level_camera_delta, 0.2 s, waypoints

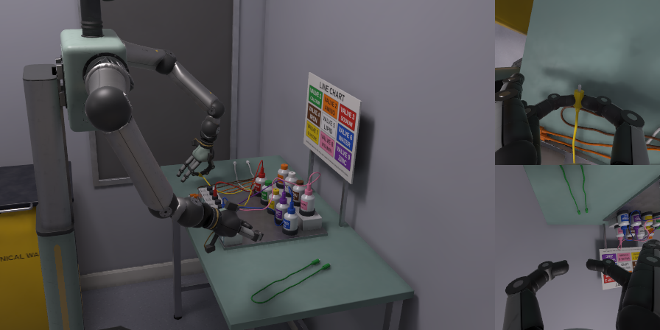R 45 766 1353, 75 47 47, -54 1 84, 24, tips 0 -22 129, 23 99 132, 0 20 131, -23 102 129. L -179 955 2150, -22 97 9, 81 13 56, 7, tips 0 14 128, 23 -85 142, 0 -10 130, -23 -88 140. Base. Camera 993, 1 39 92, 100 -3 0

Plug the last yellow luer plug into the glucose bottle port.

R500500500500500500499t500500500i500504496m500500500r500499500 L514461484490495492493t500493496i500505503m500512493r500503502 B500500500
